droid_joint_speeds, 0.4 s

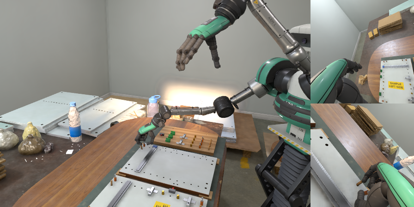R joints 41 21 -15 53 16 -55 16, 649 -359 234, 1 -1 -100, 97 -26 2, 11, tips 18 30 106, 16 68 112, 6 44 74, -10 41 66, -21 39 59. L joints 108 14 -49 50 52 -103 25, 597 143 768, 0 0 -100, -100 0 0, 96, tips 15 12 123, 21 -106 124, 4 -106 125, -13 -107 122, -28 -104 102. Torso joints 408. Base. Camera 883 765 884, -23 -91 -33, -97 24 2

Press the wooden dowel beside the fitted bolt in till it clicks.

[0.00, 0.04, 0.02, 0.18, 0.01, -0.16, 0.01, 0.90, 0.000, 0.000, 0.000, 0.004, -0.020, -0.015, 0.000, 0.000, 0.000, 0.000, 0.000, 0.000, 0.000, 0.000, 0.000, -0.01, 0.01, 0.00, 0.03, 0.00, -0.01, 0.01, 0.00, 0.000, 0.000, 0.000, 0.000, 0.000, 0.000, 0.000, 0.000, 0.000, 0.000, 0.000, 0.000, 0.000, 0.000, 0.000, 0.001, 0.000, 0.000, 0.000]
